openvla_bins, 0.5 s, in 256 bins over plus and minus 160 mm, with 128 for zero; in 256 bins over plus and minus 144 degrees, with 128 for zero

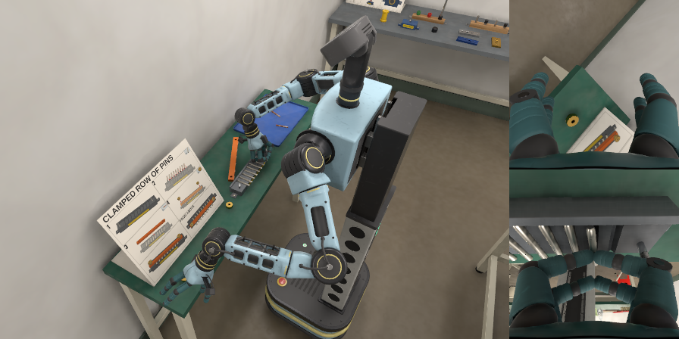R 49 -40 1571, 40 77 49, 46 -63 62, 0, tips 19 -7 110, 19 7 109, -19 6 109, -19 -6 109. L -206 377 1096, -46 79 39, -78 -16 -60, 112, tips 19 66 131, 19 -66 131, -19 -66 131, -19 66 131. Base. Camera 1134, 1 -70 -72

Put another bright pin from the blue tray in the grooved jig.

126 128 129 128 128 128 0 128 128 128 128 128 129 128 128 128 128 128 128 128 128 128 128 128 128 255 128 128 128 128 128 128 128 128 128 128 128 128 128 128 128
